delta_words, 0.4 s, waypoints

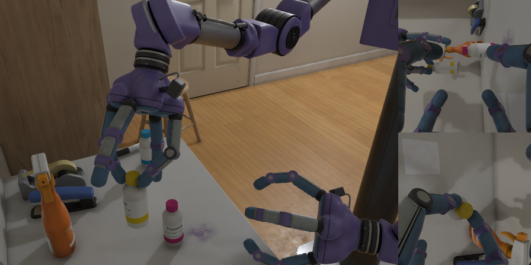R -115 397 497, -16 80 -57, -96 0 28, 18, tips 0 -20 178, 115 0 177, 0 19 178, -116 0 177. L 109 517 526, -95 3 31, 24 71 66, 92, tips 0 56 178, 56 0 179, 0 -56 179, -56 0 179. Camera 623, 0 53 85, 100 1 0

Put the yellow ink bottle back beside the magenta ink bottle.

R left 24 down 55 away 6 tipaway 0 close 14t500512494i500500500m500482489 L down 1 tipaway 0 close 1t500500500i500500499m500500500r500500500
